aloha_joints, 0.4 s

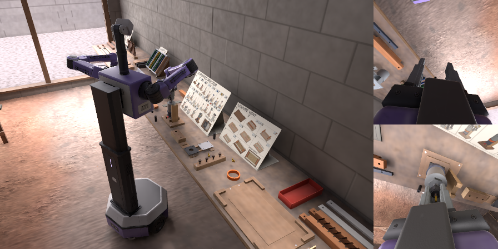R joints 114 16 59 100 90 75 -135, 452 -18 207, 0 0 -100, 11 -99 0, 22. L joints 59 114 116 121 -52 -97 -116, 329 501 252, 1 0 -100, -43 90 0, 52. Torso joints 814. Base. Camera -938 -1329 1131, 66 54 -52, 63 -77 -1
[1.027, 1.988, 2.017, 2.107, -0.909, -1.692, -2.026, 0.55, 1.998, 0.277, 1.023, 1.750, 1.575, 1.311, -2.352, 0.24, 0.814, 0.000, 0.000, 0.000]

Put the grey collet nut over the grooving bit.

[1.027, 1.987, 2.018, 2.106, -0.908, -1.693, -2.025, 0.55, 1.998, 0.274, 1.022, 1.758, 1.569, 1.305, -2.338, 0.00, 0.813, 0.000, 0.000, 0.000]
